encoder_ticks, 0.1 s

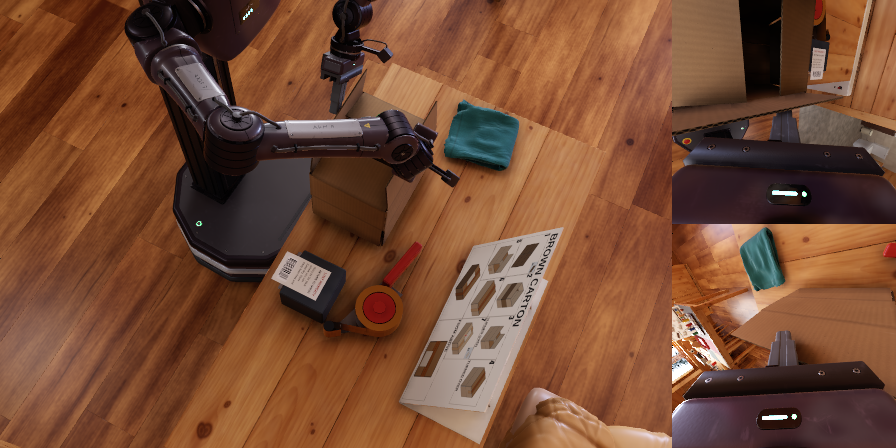R joints 102 30 -114 80 -48 40 -29, 552 -44 282, -14 57 -81, -4 -82 -57, 0. L joints 103 38 -111 133 -39 -11 0, 348 -41 281, 14 -57 -81, -4 -82 57, 0. Torso joints 823. Base. Camera 804 -821 1624, -21 36 -91, 86 51 0
3205,2392,753,2955,1507,2506,1718,0,3223,2477,786,3563,1604,1923,2049,0,823,0,0,2048

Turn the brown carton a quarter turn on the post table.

3205,2401,756,2972,1506,2499,1723,0,3222,2479,786,3553,1606,1929,2040,1,823,0,0,2048
